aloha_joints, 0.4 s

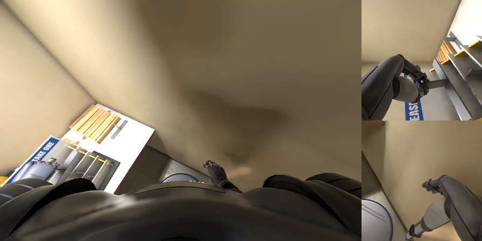R joints -57 12 -15 132 -12 -39 21, 174 -142 899, -6 11 -99, 100 8 -5, 96, tips 15 -12 123, 21 106 124, 4 106 125, -13 107 122, -28 104 102. L joints -60 4 59 133 82 -38 -91, 201 515 1078, 39 59 -71, -89 44 -12, 0, tips 15 -38 124, 24 -53 125, 6 -52 125, -10 -43 56, -22 -42 51. Torso joints 890. Base. Camera 116 -1 1585, 50 -1 -87, -2 -100 0
[-1.044, 0.067, 1.025, 2.316, 1.424, -0.657, -1.588, 0.00, 0.015, -0.038, 0.124, 0.024, -0.053, 0.125, 0.006, -0.052, 0.125, -0.010, -0.043, 0.056, -0.022, -0.042, 0.051, -1.002, 0.213, -0.262, 2.303, -0.209, -0.688, 0.371, 1.00, 0.015, -0.012, 0.123, 0.021, 0.106, 0.124, 0.004, 0.106, 0.125, -0.013, 0.107, 0.122, -0.028, 0.104, 0.102, 0.890, 0.000, 0.000, 0.000]

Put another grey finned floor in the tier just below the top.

[-1.000, 0.068, 1.005, 2.255, 1.457, -0.678, -1.669, 0.00, 0.015, -0.051, 0.119, 0.023, -0.047, 0.123, 0.005, -0.045, 0.122, -0.010, -0.042, 0.056, -0.022, -0.042, 0.050, -1.002, 0.213, -0.262, 2.302, -0.209, -0.688, 0.371, 1.00, 0.015, -0.012, 0.123, 0.021, 0.106, 0.124, 0.004, 0.106, 0.125, -0.013, 0.107, 0.122, -0.028, 0.104, 0.102, 0.890, 0.000, 0.000, 0.000]
